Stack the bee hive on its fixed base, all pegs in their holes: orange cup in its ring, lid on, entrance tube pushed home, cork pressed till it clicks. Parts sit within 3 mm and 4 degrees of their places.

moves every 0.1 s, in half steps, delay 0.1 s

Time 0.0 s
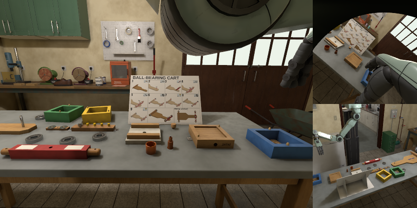C515 R584506319500600500491500600115t519487648i527625649m505626650r484626645e512482288

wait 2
Ri501500500m501500500r500488501
Ri502500500m502500500r500451492
Ri503500500m502500500r502430465
Rm502500500r503439437
Rr504470444
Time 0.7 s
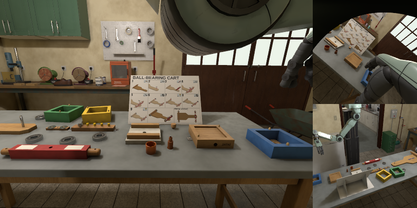C515 R584506319500600500491500600115t519487648i529625649m507626650r483578637e512482288

hold
Rr500500491
Ri500499500
R490502509t500504501i500494501m500496500
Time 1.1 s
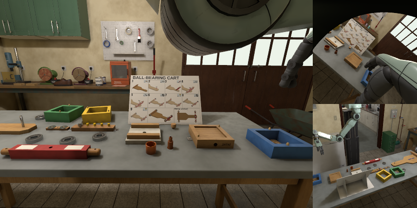C515 R584506319500600500491500600115t519487647i530625649m508626650r487548581e512482288

R475506525t500507501i500491501m500493500
R453512544t500510501i500489500m500490500
R435512561t500510500i500489500m500489500
R422512569t500510500i500489500m500489500
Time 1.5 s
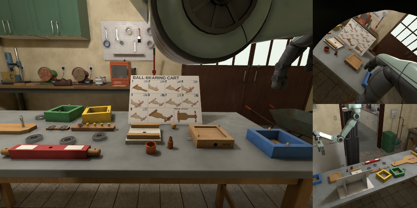C515 R578508324500600500491500600104t520494649i530615650m508619650r487548580e508486290

R416510570500498500500t500511500i501490500m500489500
R416510568t500511500i501489500m500489500
R418510568t500512500i500489500m500489500
R418510568502498501500t500511500i500489500m500489500
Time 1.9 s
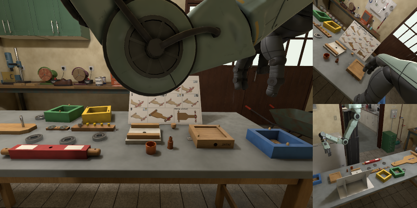C515 R560510340501600499491501600078t520507649i531602650m508605650r487548580e494495296

R418510568t500510500i500489500m500489500
R418510568t500510500i500489500m500489500
R415510566500498502500t500509500i500495500m500490500
R413510567t500508500i500496500m500495500
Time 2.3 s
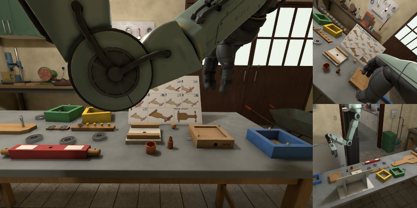C515 R542512355501600500490500599051t520520649i531588650m508591650r487548580e481501300

R415510566502498500500t500503500m500496500
R415510564t500503500
R414510562502498501500t500502499i500498499m500497499r500500499
R414510562t500501500i499500500m501500500
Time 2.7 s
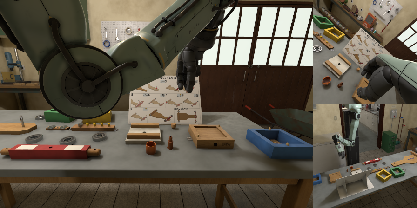C515 R523515370501600500489501599039t520526649i531584650m508585650r487548580e469504303

R414510562502498501500t500501500i500501500
R412512563502496500500
R412512561
R412510561500496502500
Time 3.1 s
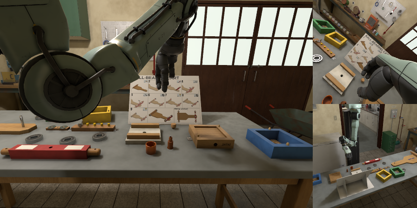C515 R503517384501600500487500599037t520528649i531584650m509584650r487548579e460506304

R412510561
R412512561502496501500
R411514559502496501500
R411514557502496501500
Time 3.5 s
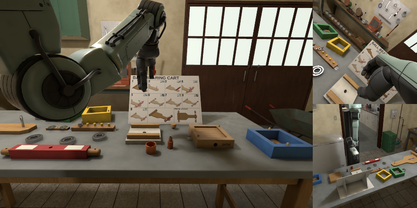C515 R483520397501600500484501599037t520528649i531585650m509584650r487548579e454507306

R409514557502494501500
R409516557
R411516557500496502500
R410516555502494501500
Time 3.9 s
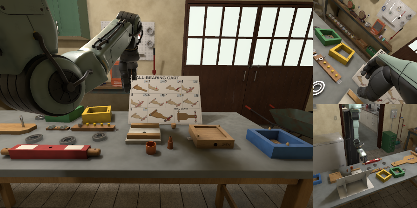C515 R463523410501600500481500598037t520528649i531585650m509584650r487548579e450506309

R409518555502494500500
R408520553500496500500
R408520553502496501500
R410524551502496501500
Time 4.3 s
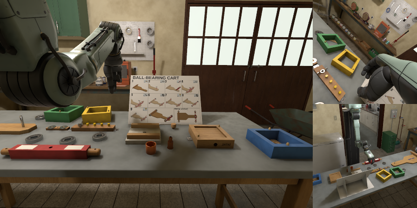C515 R442527422501600499477501597037t520528649i531585650m509584650r487548579e446505316

R411528551502496501500
R412536546502496501500
R417544541
R439546529
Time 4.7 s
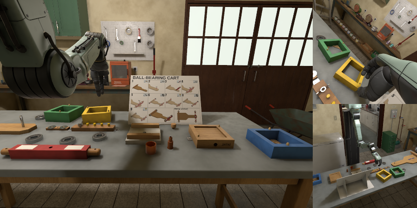C515 R422534432501600499474501597037t520528649i531585650m509584650r487548579e440502323

R466542514
R489528505
R500512500
hold
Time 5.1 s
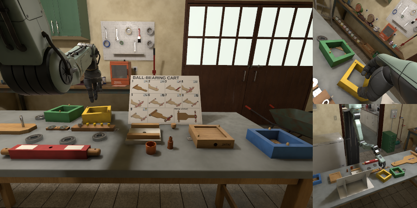C515 R412542436501600500474500597037t520528649i531585650m509584650r487548579e437502325

hold
hold
R500506502
R500520500e500518502
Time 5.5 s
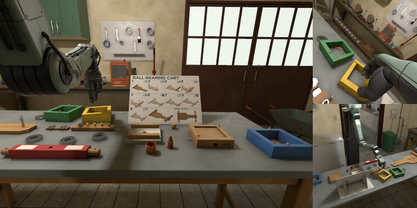C515 R412543436500600500474500597037t520528649i531585650m509584650r487548579e437502325

R500534500e500536502
R500540500e500544502
R500536502e500540502
R500524500e500528502
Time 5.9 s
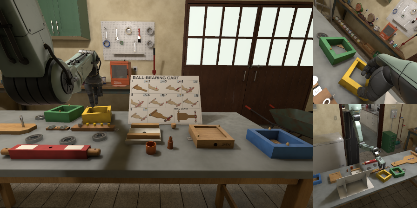C515 R413550436500600500474500597037t520528649i531585650m509584650r487548579e437508325

hold
hold
hold
hold
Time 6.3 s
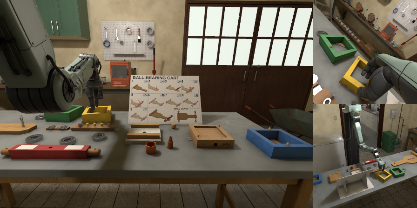C515 R413552436500600500474500597037t520528649i531585650m509584650r487548579e437512325

R504522501
R509542502498498500500
R509548502
R504544501
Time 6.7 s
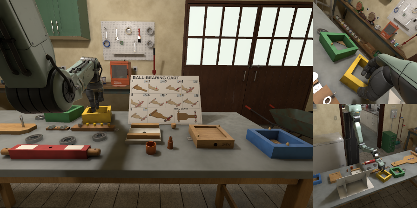C515 R413557436500600499473501596037t520528649i531585650m509584650r487548579e438512325

R502542500
R500536500
R500520498
hold
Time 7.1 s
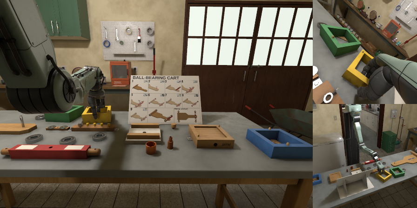C515 R414566437500600499473501596037t520528649i531585650m509584650r487548579e438512324

R500500500
hold
Rt501509500i497495500m497493500
Rt500512500i498492499m497490497
Rt501512500i498491499m497490497
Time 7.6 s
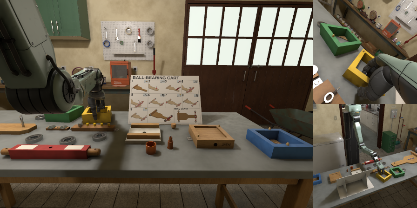C515 R414567437500600499473501596035t520530649i530584650m508583650r487548579e438512324

Rt501513499i499491498m499490496
Rt502512499i499491498m499491497
Rt502516497i499491498m500490496
Rt502520495i499490497m500490495
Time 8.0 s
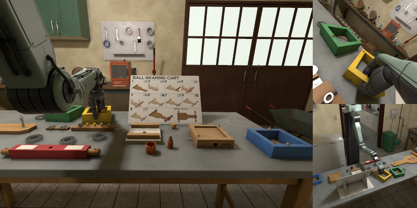C515 R414567437500600499473501596016t520540649i528575649m505575648r487548579e438512324

Rt501522493m501489495
Rt501522493
Rt500523493
Rt499523493
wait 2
R502480500509502502500
R501458498516502504500
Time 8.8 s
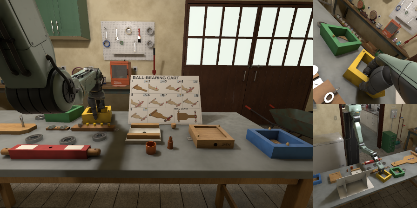C515 R414567437500600500473500596015t519542650i528575649m505575648r487548579e438512324

R501450498516500504500
R501454498513500503500
R500474498509500502500
hold
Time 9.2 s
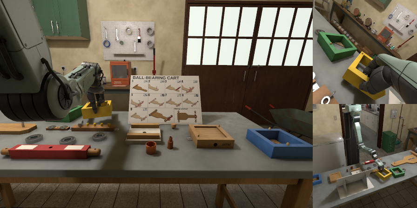C515 R414557436497599510474490596015t519542650i528576649m504576648r487548579e439514319

hold
R500498500
R501494498
R509480485
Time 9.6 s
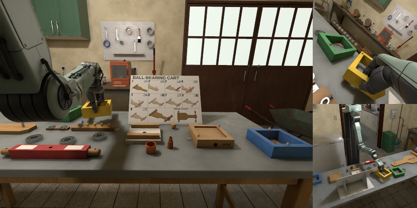C515 R414557437497599510474489596015t519542650i528576650m504576649r487548579e439514318

R520466471502500501500
R536452452504500501500
R550444436504500501500
R560446426505500503500
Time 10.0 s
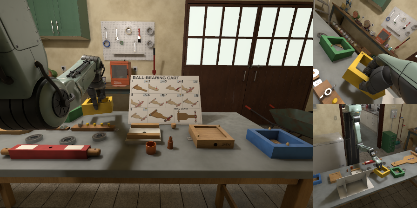C515 R420549429497599512474487596015t519543650i528576650m504576649r487548579e440516312

R564452425507500502500
R568458426506500501500
R573464429506500501500
R580470431508502500500
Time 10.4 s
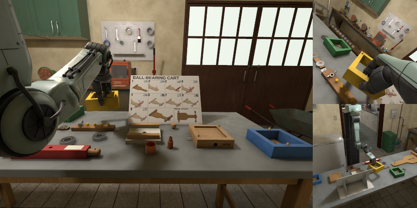C515 R434539412495598517474482595015t519543650i528576650m504576649r487548579e443519297

R584472432508502500500
R587476435508502500500
R591480441506502499500
R594484446503504497500
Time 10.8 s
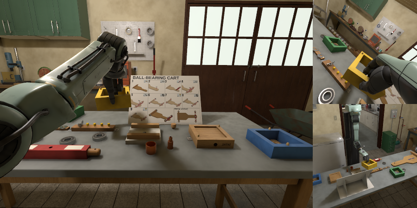C515 R453533398495597523475476594015t519543650i528576650m504576649r487548579e442519284

R595488450503506497500
R598490455501508496500
R602492461497508497500
R604494464495508497500
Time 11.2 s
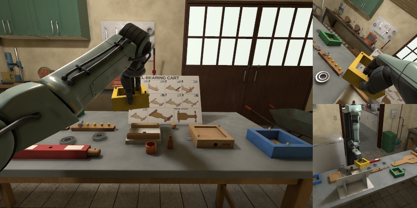C515 R475531387498597525479475595015t519543650i528576650m504576649r487548579e440519283

R605498468495508497500
R607500474494508499500
R608502478492508500500
R609504482492508500500
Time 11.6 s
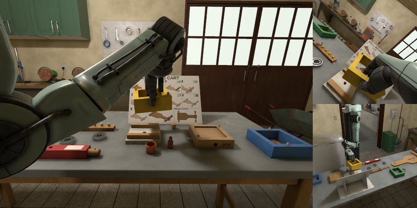C515 R498531381499598521485479597015t519543650i528576650m504576649r487548579e447519290

R609506484492506500500
R608508488492506502500
R609512490491508504500
R609516492493508504500
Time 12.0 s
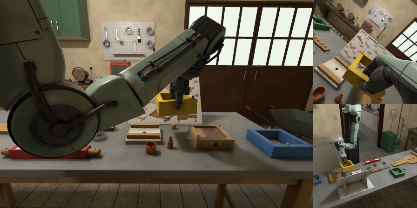C515 R522533377498599515490485598015t519543650i528576650m504576649r487548579e462517298

R608520494495506503500
R604526495495506503500
R600534496496506501500
R587544495498506500500
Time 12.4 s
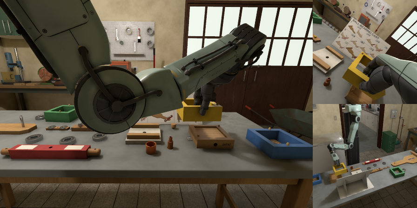C515 R546539376494599509495490599015t519543650i528576650m504576649r487548579e479511304

R570550491
R539546492
R512534497
R500518500
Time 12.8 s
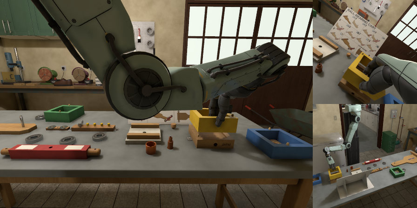C515 R558550375493599508497492600015t519543650i528577650m504576649r487548579e490506306

R498506500
hold
hold
hold
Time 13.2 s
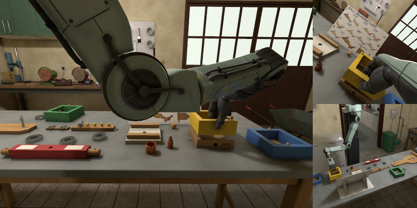C515 R558551375494599508497491600015t519543650i528577650m504576649r487548579e489506306

R500504498506502499500
R500510498508502500500
R498510499506500501500
R500508500
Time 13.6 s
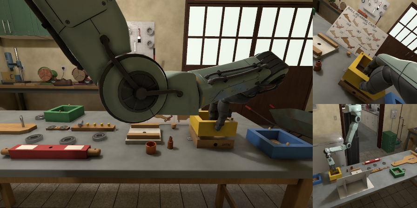C515 R558553375494599511498488599015t519543650i528577650m504576649r487548579e488507305

R500510500500500500500
R500510500498500500500
R498510500496500499500
R498510500494500499500
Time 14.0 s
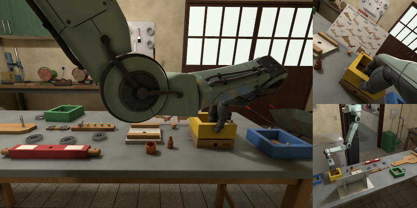C515 R558556375494599510497490599015t519543650i528577650m504576649r487548579e488506305

hold
hold
R500500500500500500500t496490499i500506500m500507500
Rt497492499m500506499
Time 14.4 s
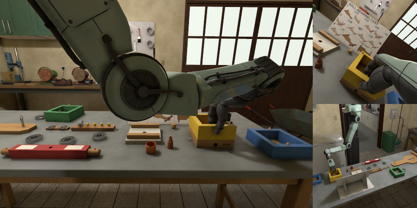C515 R558557375494600508497492600015t519542650i528576649m504576648r487548579e489506306

Rt499494498i500505499
R500500498498500500500t499489499i500503500m500504500
Rt498493499i500500501m500501501
R500500500500500500500t497496500i500499501m501499502
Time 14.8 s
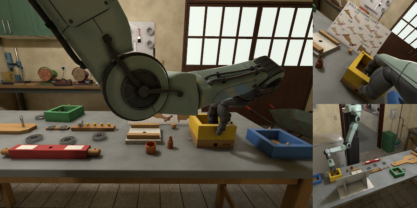C515 R558557375494600507497493600031t517532648i528582649m504582648r487548579e489506306

Rt498502500
hold
hold
hold
R500480500
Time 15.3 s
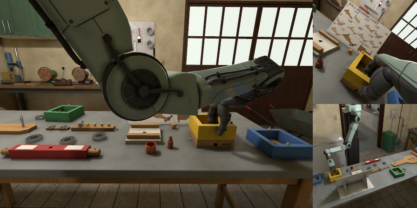C515 R558557375494600507497493600030t514532648i528581650m505581650r487548579e489506306

R498460500
R489450505
R475452508
R447462517
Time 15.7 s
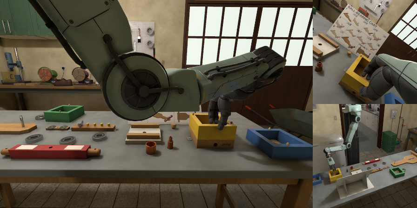C515 R557550375494600507497493600030t514532648i528581650m505581650r487548579e488506307

R420472526
R403478532500502500500
R399482535
R399488533498500500500
